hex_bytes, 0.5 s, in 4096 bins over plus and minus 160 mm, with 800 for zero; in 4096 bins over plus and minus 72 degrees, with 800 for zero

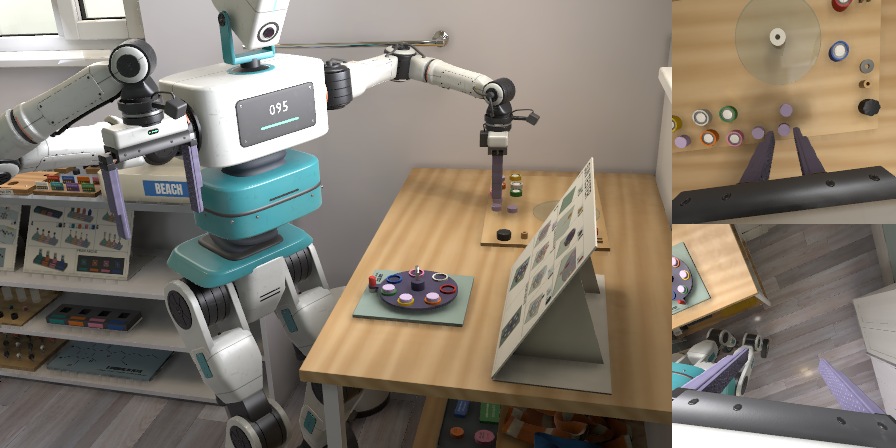R -324 444 1108, 0 100 0, -72 0 -69, 128. L 368 685 1740, 0 100 0, -22 0 -97, 35. Base. Camera 748, -3 40 92, 100 7 0

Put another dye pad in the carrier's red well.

8008008008008008000007FF8008C7800800800BA9800800800
